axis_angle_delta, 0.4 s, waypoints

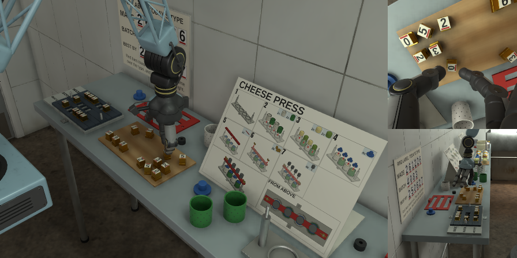R 571 -24 65, 2 5 -100, 47 88 5, 23, tips 0 -24 176, 30 125 157, 0 22 178, -30 123 158. Camera -25 -728 735, 59 58 -56, 71 -71 1

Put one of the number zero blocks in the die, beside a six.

position: 0.0 0.0 -2.4; gripper: 2.3; thumb: 0.0 0.1 0.0; index: 0.0 0.0 0.0; middle: 0.0 0.0 0.0; ring: 0.0 0.2 -0.2
